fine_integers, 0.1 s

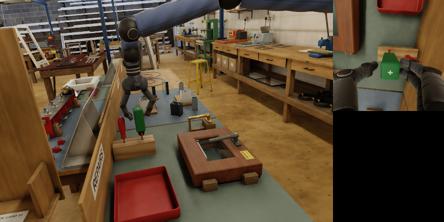R 975 -312 133, 0 0 -100, 91 41 0, 56, tips 0 -39 176, 15 39 178, -15 39 178. Base. Camera 615 600 494, 23 -91 -35, -97 -21 -9
97539,-31186,13315,17026,26369,-35,5579,0,-3937,17617,1517,3880,17793,-1517,3904,17825,0,0,0

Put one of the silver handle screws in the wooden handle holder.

97541,-31221,17064,17042,26374,-62,5590,0,-3913,17612,1517,3890,17834,-1517,3926,17802,-6,3,-1
